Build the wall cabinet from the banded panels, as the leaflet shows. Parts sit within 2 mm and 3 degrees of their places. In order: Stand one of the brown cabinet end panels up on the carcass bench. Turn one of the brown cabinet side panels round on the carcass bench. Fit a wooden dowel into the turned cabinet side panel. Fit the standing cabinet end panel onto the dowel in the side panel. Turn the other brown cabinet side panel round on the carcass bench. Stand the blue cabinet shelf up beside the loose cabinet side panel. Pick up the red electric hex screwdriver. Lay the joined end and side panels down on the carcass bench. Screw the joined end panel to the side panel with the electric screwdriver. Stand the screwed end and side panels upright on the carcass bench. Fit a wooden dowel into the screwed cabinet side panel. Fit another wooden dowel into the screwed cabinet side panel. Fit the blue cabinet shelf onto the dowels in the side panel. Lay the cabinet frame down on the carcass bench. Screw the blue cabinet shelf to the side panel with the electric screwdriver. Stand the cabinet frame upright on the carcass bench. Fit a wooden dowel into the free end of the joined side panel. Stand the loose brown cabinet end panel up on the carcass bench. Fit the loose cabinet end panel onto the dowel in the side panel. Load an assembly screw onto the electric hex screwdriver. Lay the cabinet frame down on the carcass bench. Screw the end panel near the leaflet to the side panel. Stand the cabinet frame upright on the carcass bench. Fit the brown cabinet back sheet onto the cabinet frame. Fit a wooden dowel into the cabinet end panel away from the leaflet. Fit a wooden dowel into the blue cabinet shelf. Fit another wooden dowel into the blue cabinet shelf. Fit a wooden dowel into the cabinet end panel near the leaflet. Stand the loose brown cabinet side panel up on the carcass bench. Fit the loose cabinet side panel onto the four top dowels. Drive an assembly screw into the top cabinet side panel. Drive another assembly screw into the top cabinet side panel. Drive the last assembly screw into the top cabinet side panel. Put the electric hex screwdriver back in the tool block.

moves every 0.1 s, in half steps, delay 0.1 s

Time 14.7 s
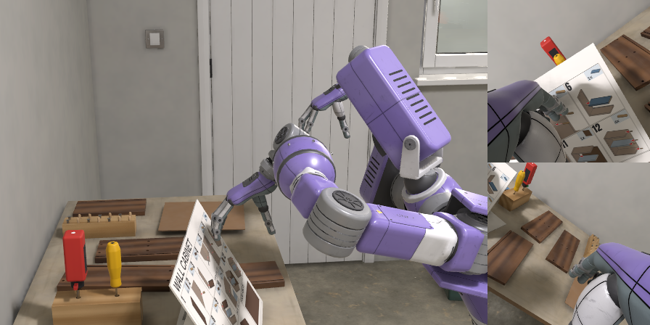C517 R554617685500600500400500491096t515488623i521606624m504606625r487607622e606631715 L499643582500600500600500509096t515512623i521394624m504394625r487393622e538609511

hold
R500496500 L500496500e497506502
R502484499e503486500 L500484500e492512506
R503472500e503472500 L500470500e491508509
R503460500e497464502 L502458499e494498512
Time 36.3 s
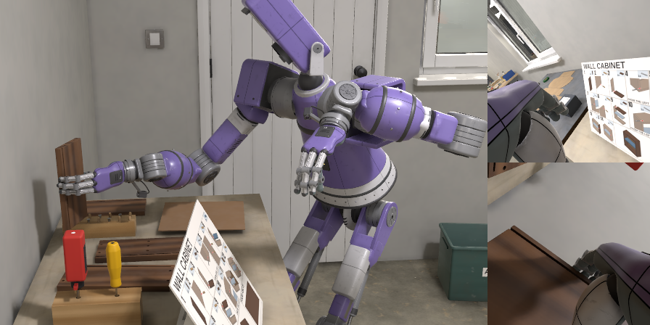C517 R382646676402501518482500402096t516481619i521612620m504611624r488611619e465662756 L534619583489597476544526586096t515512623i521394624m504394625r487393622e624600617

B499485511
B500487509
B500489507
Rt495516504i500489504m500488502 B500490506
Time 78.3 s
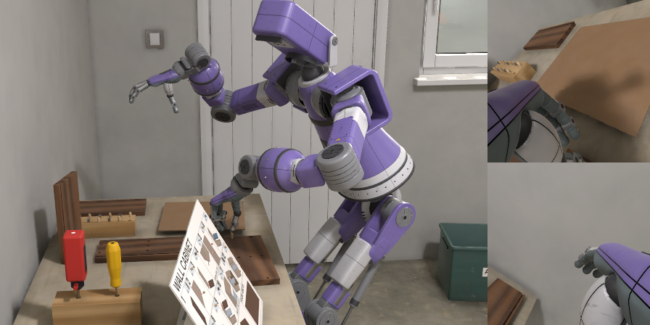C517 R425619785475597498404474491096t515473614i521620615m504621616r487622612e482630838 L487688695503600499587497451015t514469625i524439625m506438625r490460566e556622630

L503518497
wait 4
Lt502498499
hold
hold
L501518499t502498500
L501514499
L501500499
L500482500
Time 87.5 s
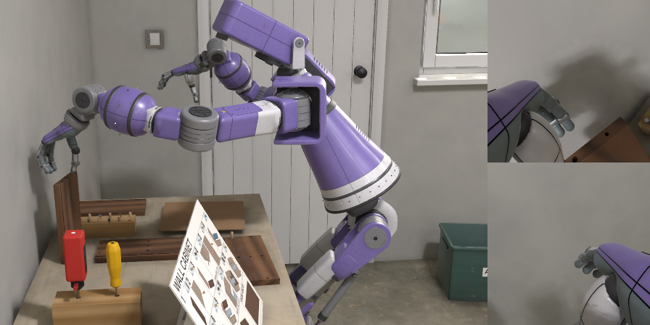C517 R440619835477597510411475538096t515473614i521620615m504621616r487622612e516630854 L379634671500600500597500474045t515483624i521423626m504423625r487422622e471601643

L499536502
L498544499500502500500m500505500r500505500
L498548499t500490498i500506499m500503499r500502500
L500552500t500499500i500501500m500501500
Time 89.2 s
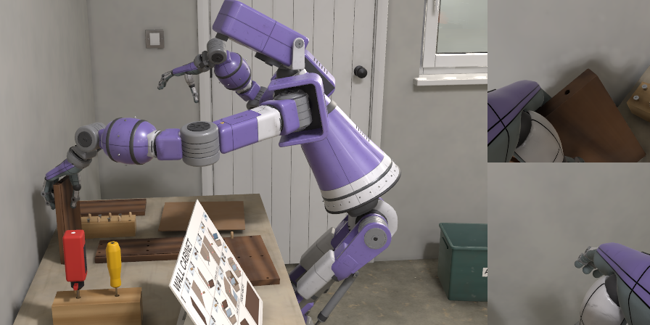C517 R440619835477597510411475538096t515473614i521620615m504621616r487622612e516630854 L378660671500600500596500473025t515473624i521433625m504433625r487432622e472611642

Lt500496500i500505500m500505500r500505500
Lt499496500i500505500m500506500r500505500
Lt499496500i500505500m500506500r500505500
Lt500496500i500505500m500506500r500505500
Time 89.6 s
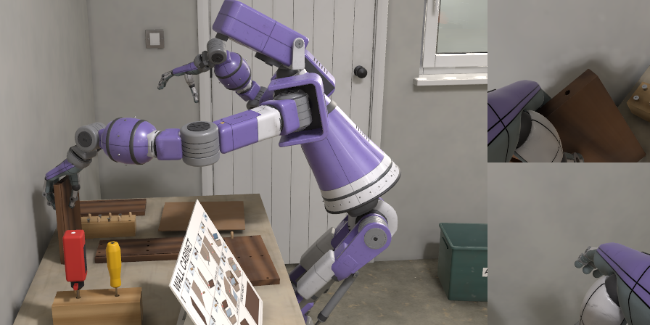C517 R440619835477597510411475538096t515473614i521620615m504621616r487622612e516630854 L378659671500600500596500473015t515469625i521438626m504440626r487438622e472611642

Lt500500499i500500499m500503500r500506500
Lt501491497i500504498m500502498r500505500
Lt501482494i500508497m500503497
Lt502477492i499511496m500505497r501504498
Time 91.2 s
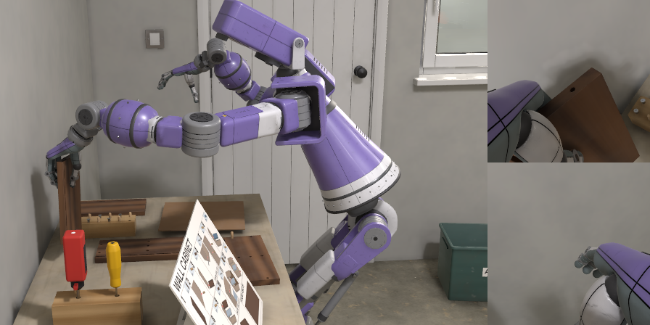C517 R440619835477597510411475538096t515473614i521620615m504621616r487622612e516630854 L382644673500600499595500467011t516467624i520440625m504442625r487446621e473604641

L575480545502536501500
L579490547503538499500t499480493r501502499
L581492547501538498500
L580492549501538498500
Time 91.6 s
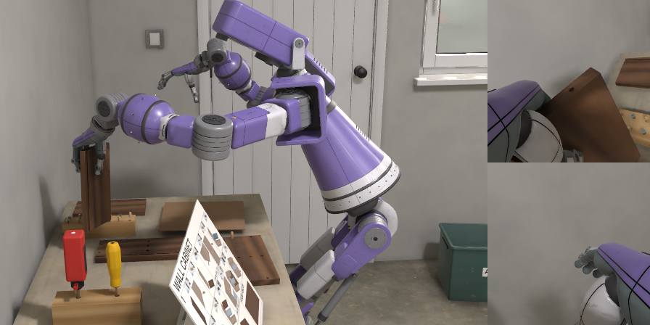C517 R440619835477597510411475538096t515473614i521620615m504621616r487622612e516630854 L398640683499600500583500444011t516467624i520440625m504442625r488445621e480604633

L580492549500538500500
L581492547500538500500
L581494547501538498500e517494487
L580494549501538498500e514492490
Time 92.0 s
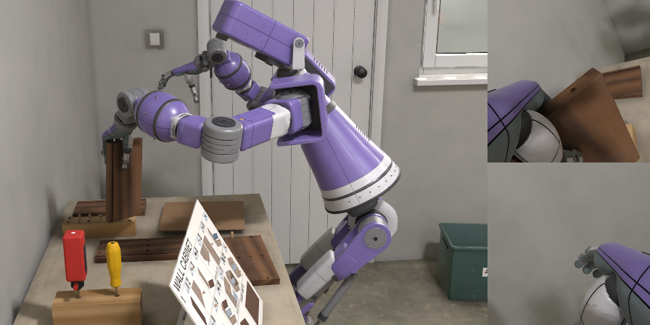C517 R440619835477597510411475538096t515473614i521620615m504621616r487622612e516630854 L416639693499600499563500422011t516467624i520440625m504442625r488445621e486605629

L578492549501536498500
L580492549501538498500
L580494549501538498500
L579492547501538498500
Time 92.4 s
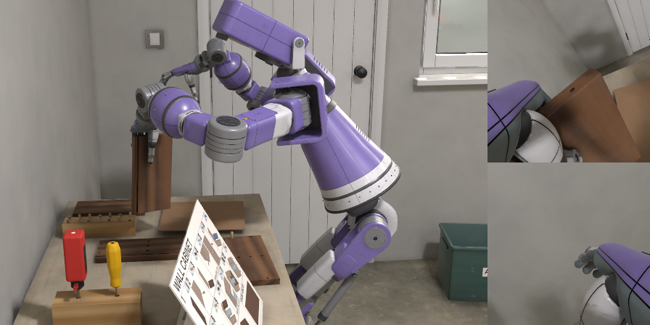C517 R440619835477597510411475538096t515473614i521620615m504621616r487622612e516630854 L433637704499600499539500408011t516467624i520440625m504442625r488445621e489604627

L581492547501538498500
L580492549501538498500t498480493r500501500
L578492549501538498500e483496511
L577492546501536498500e480494514
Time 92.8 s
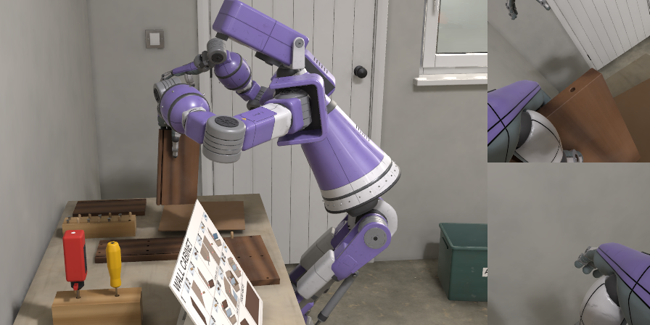C517 R440619835477597510411475538096t515473614i521620615m504621616r487622612e516630854 L451636715499600499511500401011t515467624i520440625m504442625r488444622e487604628

L575492545501534498500r500503499e478496515
L566492540500532500500
L549494530500524500500
L528498518501514498500
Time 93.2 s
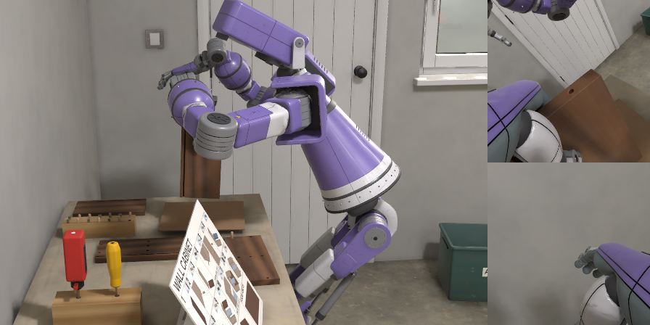C517 R440619835477597510411475538096t515473614i521620615m504621616r487622612e516630854 L466635724498600499486499401011t515467624i520440625m504442625r487444622e482603631

L512498508
hold
hold
B499500501
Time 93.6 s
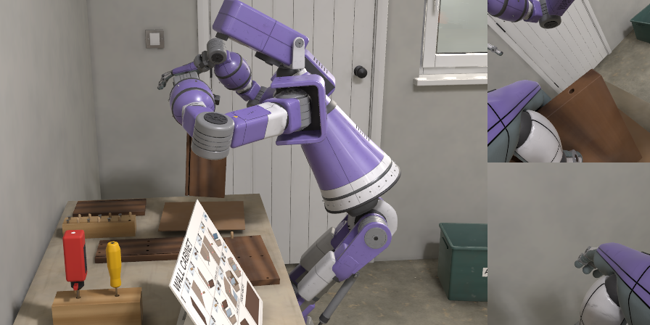C517 R440619835477597510411475538096t515473614i521620615m504621616r487622612e516630854 L469634725499600500482500402011t515467624i520440625m504442625r487444622e481603633

B493503511
B483509528
B472515545
B466518555
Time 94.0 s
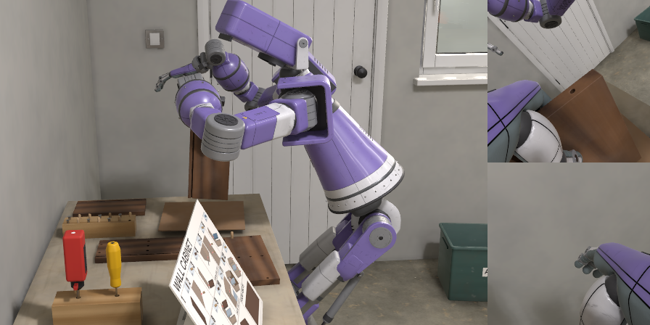C517 R439619826476597509409475534096t515473614i521620615m504621616r487622612e515630851 L473635718500600499488499401011t515467624i520440625m504442625r487444622e488603628

B464518557
B469516549
B480511534
B492504515
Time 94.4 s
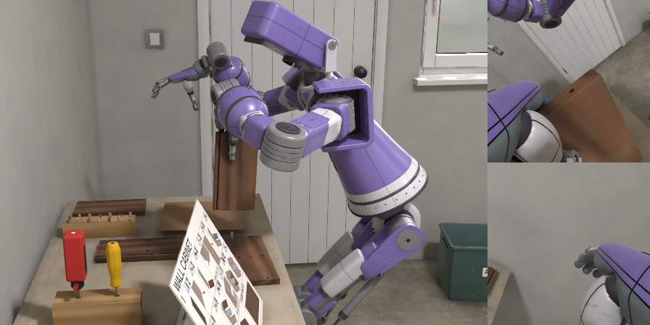C517 R441618796475597505405474519096t515473614i521620615m504621616r487622612e511630833 L493634695499600500504500400011t515467624i520440625m504442625r487444622e521603609

hold
hold
L500498500
hold
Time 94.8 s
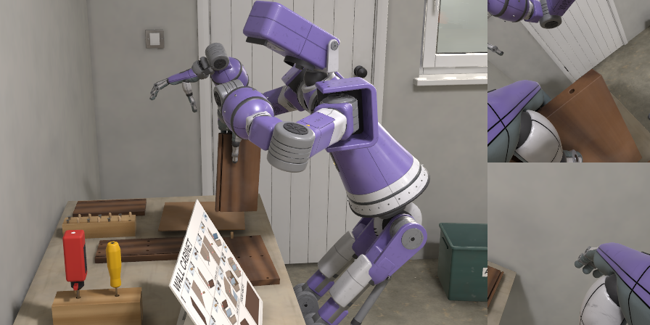C517 R440619794475597505405475517096t515473614i521620615m504621616r487622612e510630830 L493635694499600500505500400011t515467624i520440625m504442625r487444622e526603607

hold
hold
hold
hold
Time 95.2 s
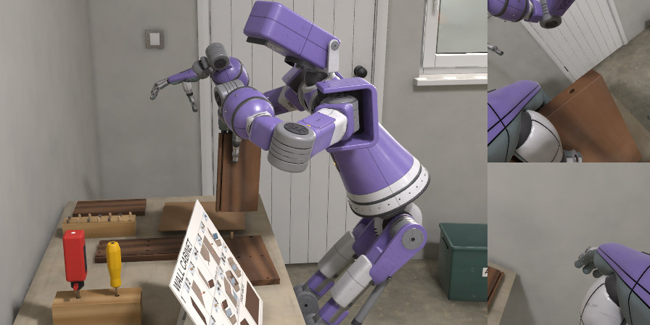C517 R440619794475597505405475517096t515473614i521620615m504621616r487622612e510630830 L493634694499600500505500400011t515467624i520440625m504442625r487444622e526603607

L501518498
L504536498
L501538498500498500500
L500530500
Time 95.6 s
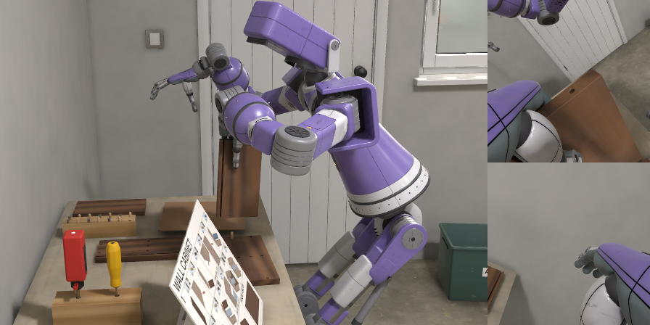C517 R440619794475597505405475517096t515473614i521620615m504621616r487622612e510630830 L493640693500600500505500400011t515467624i520440625m504442625r487444622e527605606

L502516501
hold
L500500500
hold
L500500500
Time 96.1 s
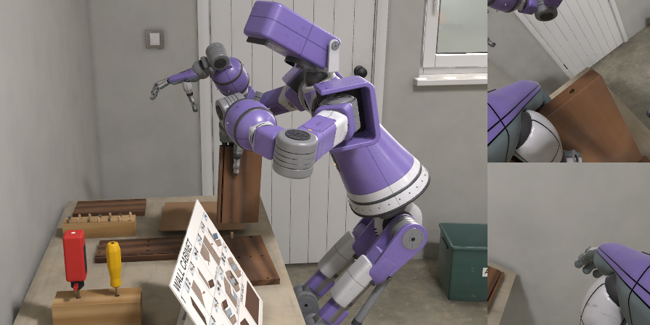C517 R440619794475597505405475517096t515473614i521620615m504621616r487622612e510630830 L493643693499600500506500400011t515467624i520440625m504442625r487444622e528607606

L500510500500502496500
L500524500501504491500
L499528502501504491500m501505498r501504498
L499526502502502494500
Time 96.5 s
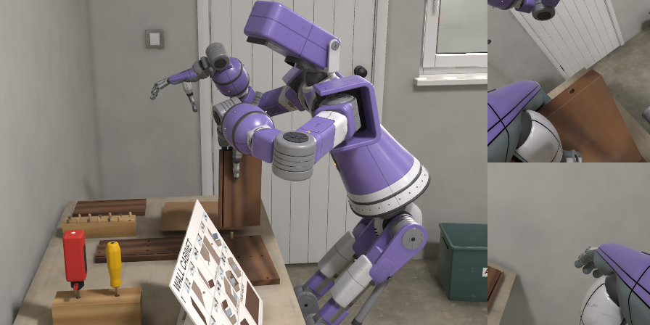C517 R440619794475597505405475517096t515473614i521620615m504621616r487622612e510630830 L493647694504600500504500400011t515467624i520440625m504442625r487444622e527608606

L500522500
L500516500
L500508500
hold
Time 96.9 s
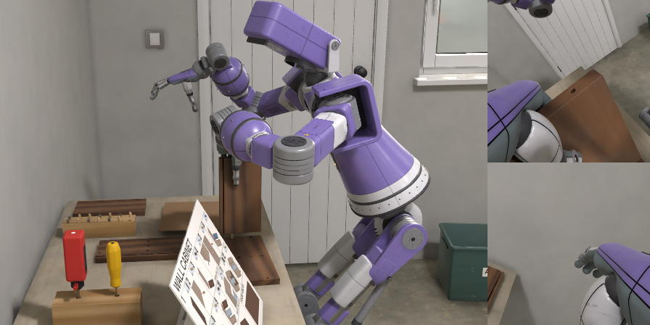C517 R440619794475597505405475517096t515473614i521620615m504621616r487622612e510630830 L493651694505600501503501400011t515467624i520440625m504442625r488444621e527611607

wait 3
L500506500
L500514500
L501518498
L501522498r500502499
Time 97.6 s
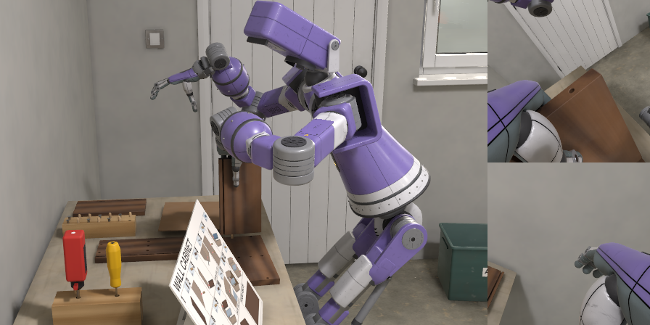C517 R441619794475597505405475517096t515473614i521620615m504621616r487622612e510630830 L493652694505600501504501400011t515467624i520440625m504442625r488445621e527611607

L501526498
L499528497
L499526497498502499500
L501526498
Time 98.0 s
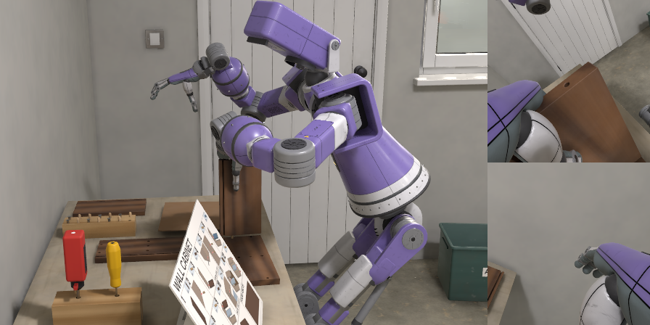C517 R441619794475597505405475517096t515473614i521620615m504621616r487622612e510630830 L493655694505600501504501400011t514467624i520440625m504442625r487444621e527612607

hold
Lt503480493m500506498
L499518497
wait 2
L502522497
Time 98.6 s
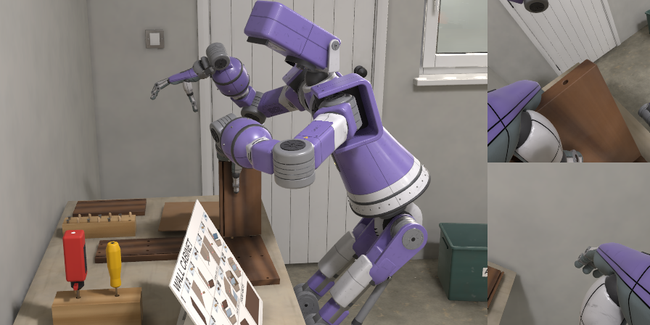C517 R441619794475597505405475517096t515473614i521620615m504621616r487622612e510630830 L493657694505600500503500400010t515467624i520440625m504442625r487444621e527613607

L502526497
L502526497
L502526497
L502526497
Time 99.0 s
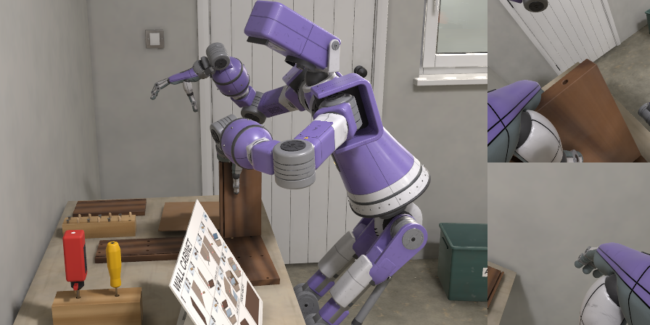C517 R441619794475597505405474517096t515473614i521620615m504621616r487622612e510630830 L493657694505600500503500400010t515467624i520441625m504442625r487445621e527613607

L502528497
L502528497
hold
L502526497
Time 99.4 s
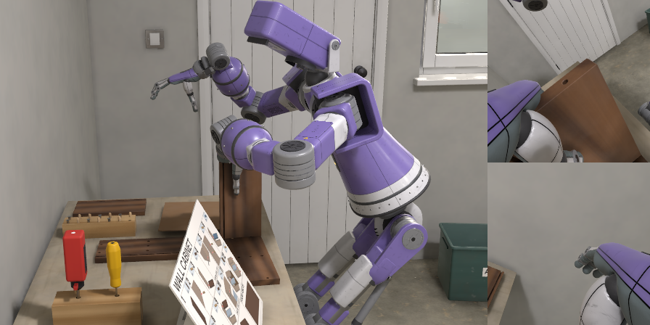C517 R441619794475597505405474517096t515473614i521620615m504621616r487622612e510630830 L493658694505600500503500400010t516467624i520441625m504443625r487445621e527614607

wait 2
L505530496
L507532497
L503532495
L500530496
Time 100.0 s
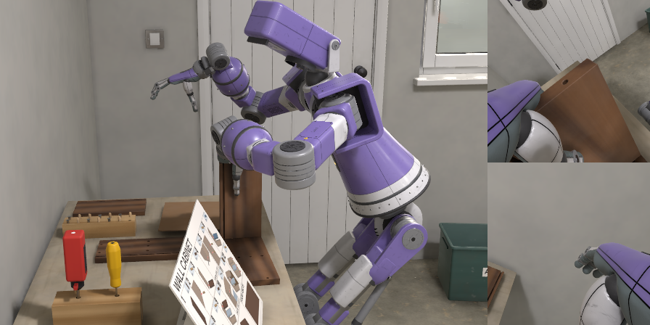C517 R441619794475597505405474517096t515473614i521620615m504621616r487622612e510630830 L494659694505600500503500400010t516468624i520442625m504443625r488445621e527614607

hold
hold
L500522496t501483494i500508497m500503498r500501500
L502512497t500494498i500503499m500501499
L502504497501500498500t500501500i500499500m500499500r500499500
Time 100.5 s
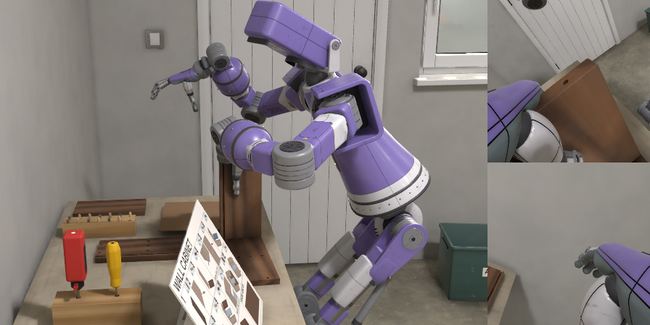C517 R441619794475597505405474517096t515473614i521620615m504621616r487622612e510630830 L493659694505600499503499400011t516468624i520441625m504443625r487445621e527614607

L502496497t500501500i500499500m500499500
L501496498t500502500i500499500m500499500r500498500
Lt500502500i500498500m500498500r500497500
Lt500505500i500495500m500493500r500492500
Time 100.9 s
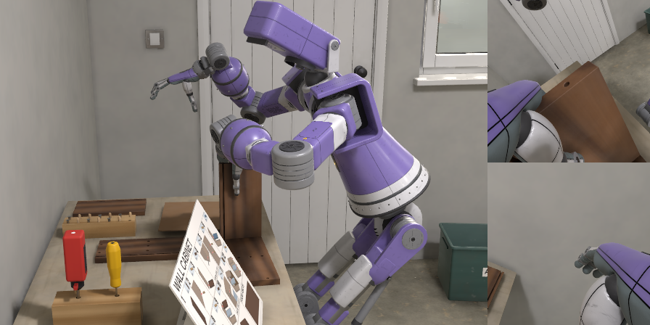C517 R440619794475597505405475517096t515473614i521620615m504621616r487622612e510630830 L493658694506600499503499400015t516470624i520439625m504441625r487444621e527614607

Lt500508500i500489500m500488500r500486500
Lt500506500i500492500
hold
hold
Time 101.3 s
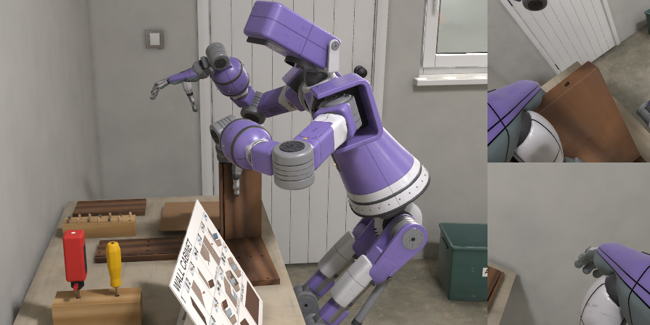C517 R440619794475597505405475517096t515473614i521620615m504621616r487622612e510630830 L493658694506600500503499400032t515477624i521430625m504430625r487431621e527614607

R502512489501490498500t500501500r500498501 L500478500
R505526477502480497500t500505502i500499501m500498501 L500454500
R506536468502470497500t500501501m500499501 L500432500
R506540464502466497500t500504502m500498501 L499420502
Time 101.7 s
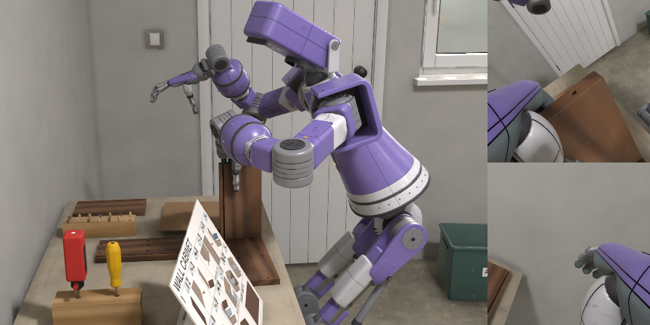C517 R441621792476597504404476510096t515474615i521620615m504621616r487621613e511631831 L493653694505600500503500400034t515478624i521429625m504429625r487429621e527612607

R505542463503464495500t500499499m499500500 L499416502500500500500e485462505
R506544461503464495500t500499499 L497418498502496501500
R507546459503462495500 L487432483501484503500
R506544461503464495500 L481454467502472504500
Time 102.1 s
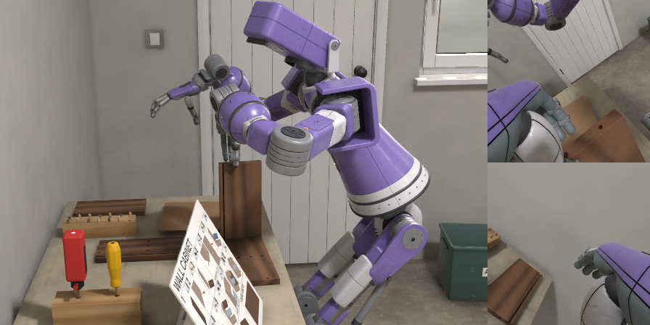C517 R442631783479598500404479483096t515475615i521619616m504620617r487621613e515636831 L493634694505600500504500400034t515478624i521429625m504429625r487429621e524605607

R506544461503464495500m501500500 L476468459503466507500
R507544459503464495500 L475474458501464506500
R507542459502464494500 L475476461501464506500
R506542461502464494500 L475476461503464507500
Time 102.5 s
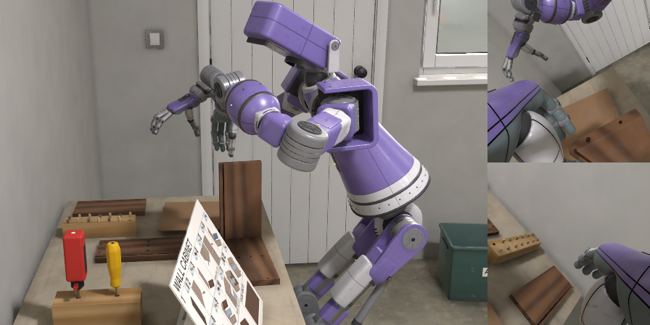C517 R444641774483598497412484456096t515474615i521619616m504620617r487621613e517639830 L488626686501600502528502404034t515478624i521429625m504429625r487429621e532601603

R506544461503462495500 L474476460504464505500
R506544461503462495500 L475476458502462504500
R504544460503464495500 L474476460501462506500
R506544461503466495500 L475476461501464506500
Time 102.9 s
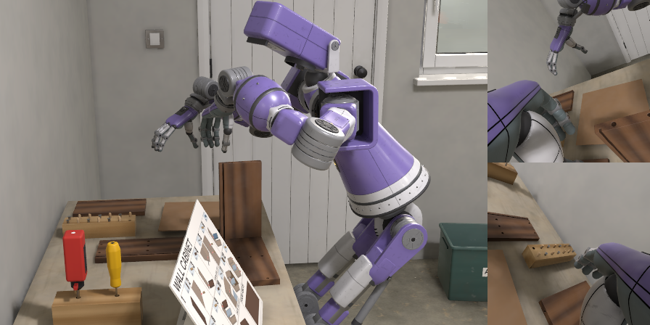C517 R446650765488599495427488432096t515474615i521619616m504620617r487621613e516642827 L482621677496600504554506416034t515478624i521429625m504429625r487429621e540600601

R507542459502464497500 L475476461501466506500
R507544459502464497500 L475476458503464507500
R507544459503464495500 L474476460503464507500
R506542461503464495500 L475474461501464506500
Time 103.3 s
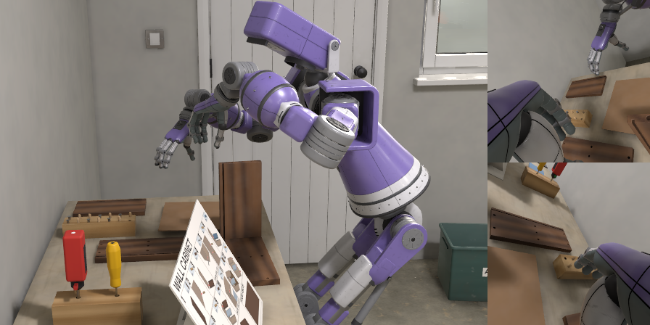C517 R447660756493600495448492415096t515474615i521619616m504620617r487621613e513646822 L476615668490599504574510434034t515478624i521429625m504429625r487429621e545598600

R506542461503464495500 L475474461501464506500
R506542461503466495500 L475476461501464506500
R503534469502472497500 L475476461503464507500e503492502
R502524478502480497500 L475476461503464507500e503488502
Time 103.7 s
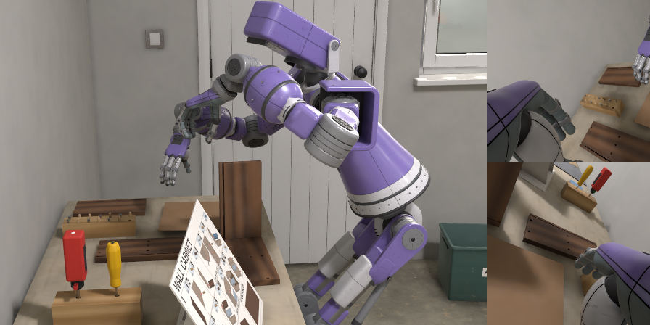C517 R449669748498600497473496404096t515474615i521619616m504620617r487621613e508648815 L471609659485599502589514457034t515478624i521429625m504429625r487429621e547597599

R502512489501490498500 L475476461501464506500
R502504497 L475476461501464506500
L474476462501464506500
L474476462501464506500
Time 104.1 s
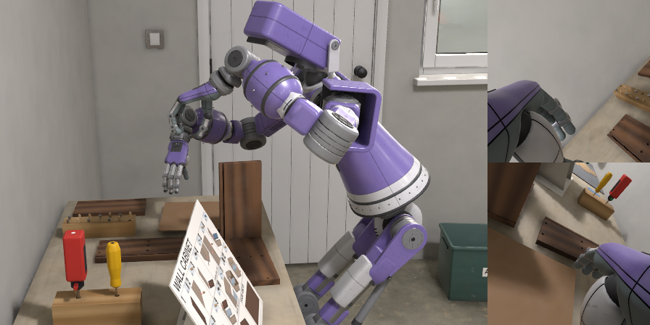C517 R449673745500600497483497402096t515474615i521619616m504620617r487621613e506649812 L465604650481598499597519484034t515478624i521429625m504429625r487429621e546595600

L475476461501464506500
L475476461503464507500
L475474461503464507500
L476476463501464506500
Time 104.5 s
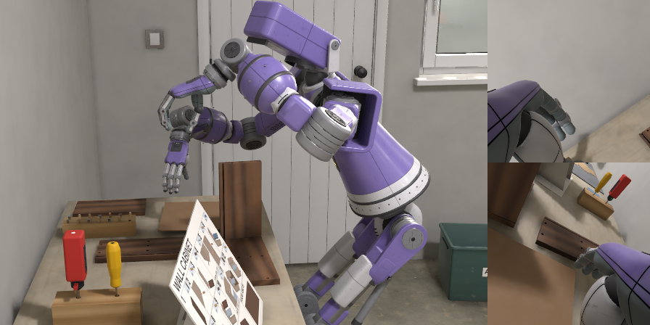C517 R449673745500600497483497402096t515474615i521619616m504620617r487621613e506649812 L459599641478597496597523511034t515478624i521429625m504429625r487429621e542594601

L479482470500470504500
L484488480501480503500
L493494489
hold
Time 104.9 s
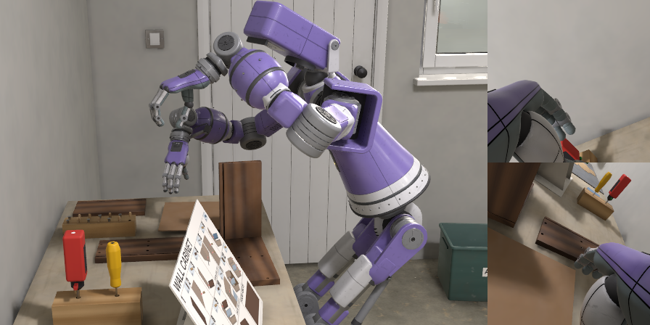C517 R449673745500600497483497402096t515474615i521619616m504620617r487621613e506649812 L454594634476597492591526533034t515478624i521429625m504429625r487429621e537593602

L500500500
hold
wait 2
B502502502
B506507510
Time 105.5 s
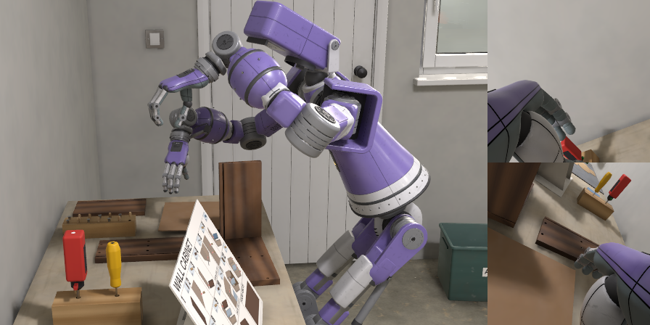C517 R449673745500600497483497402096t515474615i521619616m504620617r487621613e506649812 L454594634476597492591526533034t515478624i521429625m504429625r487429621e537593602

B512514520
B517522529
B521528536
B524531541
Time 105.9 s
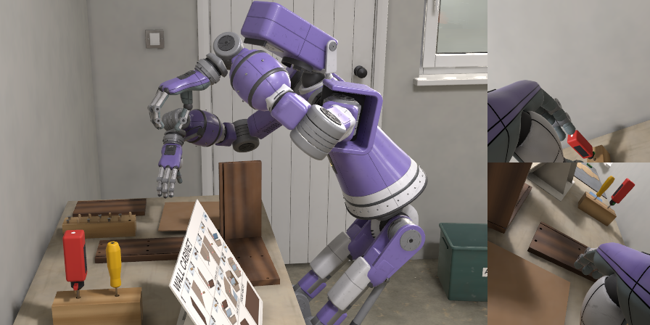C517 R444673732500600497488497401096t515474615i521619616m504620617r487621613e497649802 L455594621476597490589526538034t515478624i521429625m504429625r487429621e539593594

B525532544
L500500500 B524532543
B522529539
B519524533
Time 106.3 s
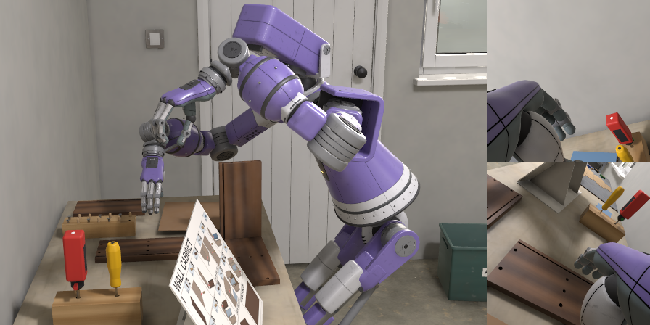C517 R435673699500600497501497400096t515474615i521619616m504620617r487621613e479649776 L461594591478597487583526549034t515478624i521429625m504429625r487429621e548593575

B514518525
B508511514
hold
hold
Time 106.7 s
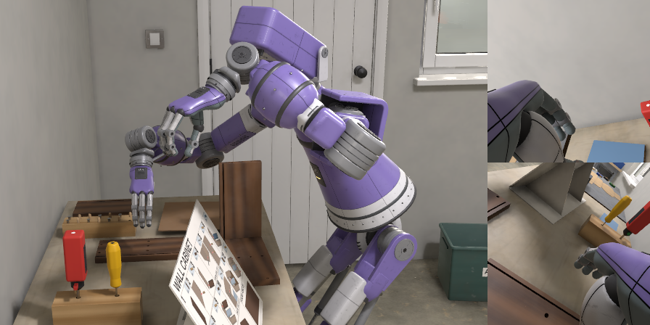C517 R432673678500600498509498400096t515474615i521619616m504620617r487621613e469649758 L466594572479597486579525556034t515478624i521429625m504429625r487429621e554593564

hold
hold
hold
hold
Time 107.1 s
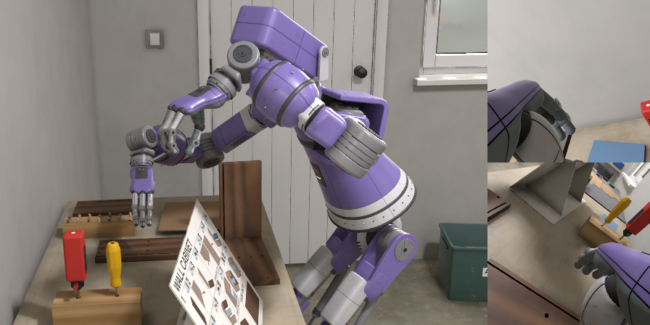C517 R432673679500600497509497400096t515474615i521619616m504620617r487621613e470649759 L466594573479597486579526556034t515478624i521429625m504429625r487429621e554593565

hold
R499514501 L500518500
R496528501 L500538500
R497538500 L499558501
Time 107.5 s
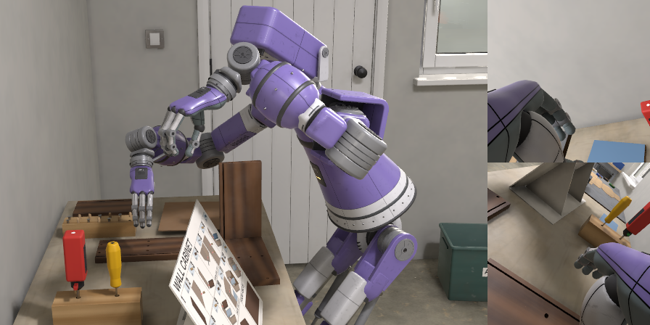C517 R432674679500600497509497400096t515474615i521619616m504620617r487621613e470649759 L466596573479597486579526556034t515478624i521429625m504429625r487429621e555593565

R499542499 L499572501
R500538500 L499578501
R500526500 L499572501
R500512500 L499554501
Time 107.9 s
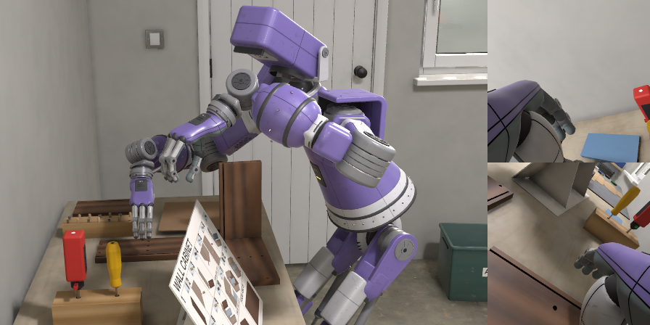C517 R432682679500600497509497400096t515474615i521619616m504620617r487621613e472652759 L466610573479597485579526556034t515478624i521429625m504429625r487429621e560598564

R500504500 L500536500
L500516500
hold
L500500500
